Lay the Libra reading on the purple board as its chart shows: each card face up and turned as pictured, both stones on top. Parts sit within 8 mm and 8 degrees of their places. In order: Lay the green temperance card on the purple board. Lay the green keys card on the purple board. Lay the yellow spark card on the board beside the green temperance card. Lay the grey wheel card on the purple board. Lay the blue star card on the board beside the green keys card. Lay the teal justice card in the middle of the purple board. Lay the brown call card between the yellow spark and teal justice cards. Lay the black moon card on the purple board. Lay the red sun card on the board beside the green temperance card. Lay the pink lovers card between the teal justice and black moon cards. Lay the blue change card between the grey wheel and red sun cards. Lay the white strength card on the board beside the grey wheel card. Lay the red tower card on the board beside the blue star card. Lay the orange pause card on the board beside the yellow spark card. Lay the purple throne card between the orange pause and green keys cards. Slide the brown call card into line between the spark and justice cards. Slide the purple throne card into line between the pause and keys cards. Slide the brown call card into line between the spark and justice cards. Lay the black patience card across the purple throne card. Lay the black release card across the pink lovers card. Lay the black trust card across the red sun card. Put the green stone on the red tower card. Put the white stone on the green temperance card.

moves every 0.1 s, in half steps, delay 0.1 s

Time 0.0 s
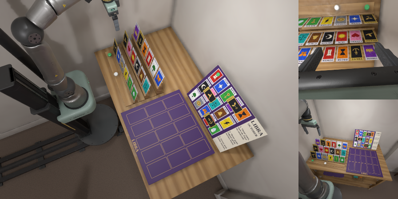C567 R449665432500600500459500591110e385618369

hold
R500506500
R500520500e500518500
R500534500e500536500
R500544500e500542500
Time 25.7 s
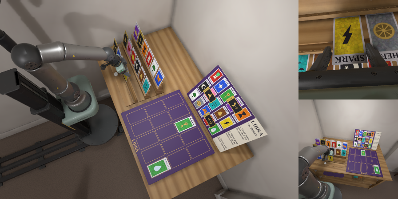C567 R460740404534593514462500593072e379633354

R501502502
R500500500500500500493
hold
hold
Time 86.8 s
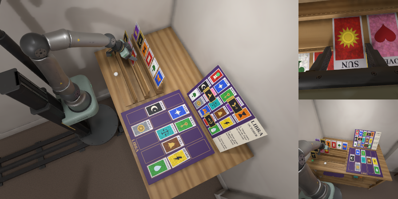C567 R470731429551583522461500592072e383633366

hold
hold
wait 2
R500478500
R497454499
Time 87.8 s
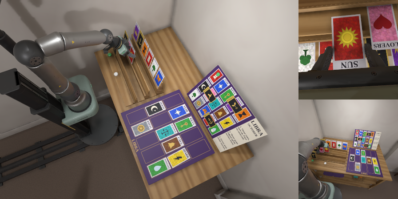C567 R469718423550584521461500592067e379633354

R520494396495500516500e500504451
R524504395492500520500e503504470
R526510395490500521500e508504485
R528514395489500519500
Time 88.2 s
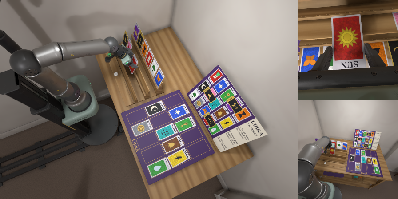C567 R474718399537591517461499592067e379634346

R528516395491500518500
R527516397492500520500
R524516405491500518500
R520516414490500516500
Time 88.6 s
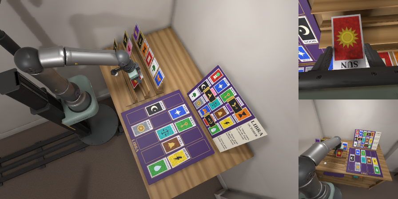C567 R480722377524596511461499592067e383633353

R519514417492500515500
R523514415492500515500e566520650
R526518409492500515500e589532612
R527522402491500518500e603538563
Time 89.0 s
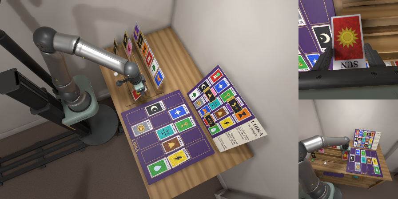C567 R485725357512599505461500592067e397637381

R525522398492500520500e606540530
R526522395492500520500e607544509
R525522394491500518500e605548495
R524524396489500519500e600552481
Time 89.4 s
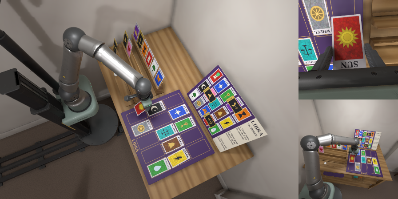C567 R491730334497600499460500592067e421647384

R524524396490500521500e597556470
R526524395492500520500e592560461
R525526394491500518500e586564453
R524528396491498518500e578566446
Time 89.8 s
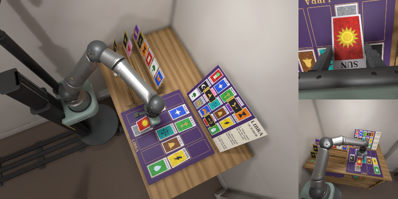C567 R497735311481598492460500592067e442661375

R523530397491498518500e572570438
R523534399489500519500e566576431
R523536402489500519500e558580424
R522544409493500517500e549582424
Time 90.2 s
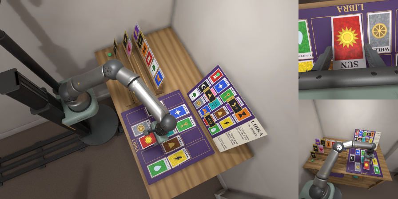C567 R501742291469594486460500592067e454673364

R516548420494500514500
R512548447496500509500
R507540474
R503520492
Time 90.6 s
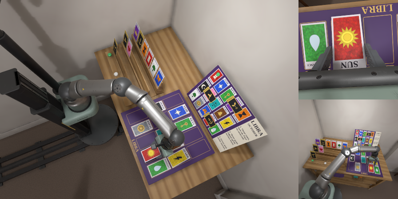C567 R505753276460590483460499592067e463691348

hold
R500500500
hold
R500502500
R500512500
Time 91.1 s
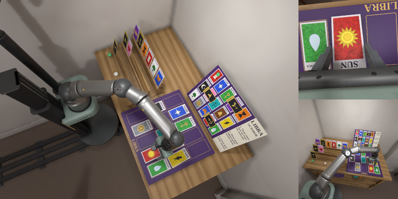C567 R505753276460590483460500592067e463691348

R501524502
R504526504
R506522504
R505512502
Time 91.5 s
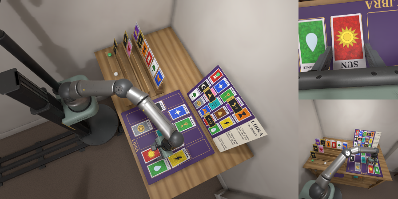C567 R505758277460590483460500592067e464693348

R503504501500500500509
hold
hold
hold
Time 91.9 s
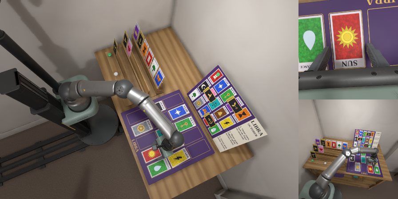C567 R506759277460590483460500592076e464693348

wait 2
R499480503
R495458513
R486452545502500495500
R477456574504500491496e472432579
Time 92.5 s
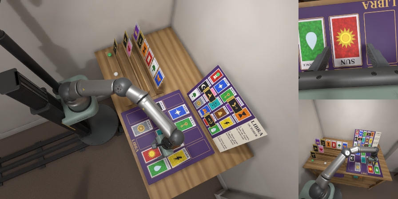C567 R505752281462591483460500592076e462687353

R472462592505500487500e460424589
R471472599507500483500e448420584
R468474603509500482500e438420578
R470478602509500482500e432426570
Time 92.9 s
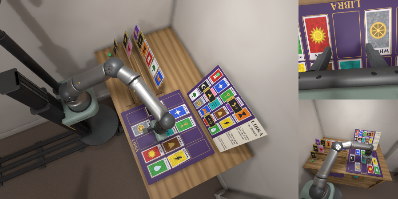C567 R498745303474596488460500591072e450669372

R471482604509500482500e423430561
R471480604508500480500e417434553
R471482604508502480500e412438544
R471482604509502482500e410442534
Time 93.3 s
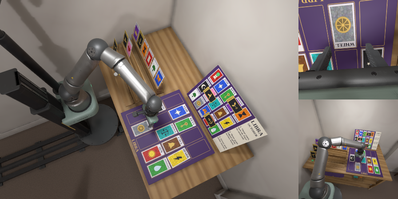C567 R491741326489599494460501592072e432654384

R471482604511500481500e405444525
R471482604511500481500e400448514
R471484604509500482500e395454501
R471484604508500480500e395458487
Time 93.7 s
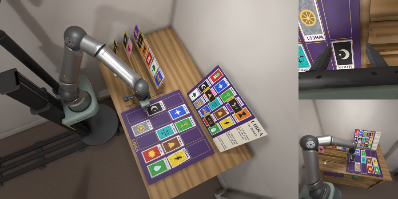C567 R485737349503600501460500592072e409643387

R470482602508500480500e394456457
R468482603509500482500e398456408
R468484603509500482500e414466364
R469482605509500482500e440484351
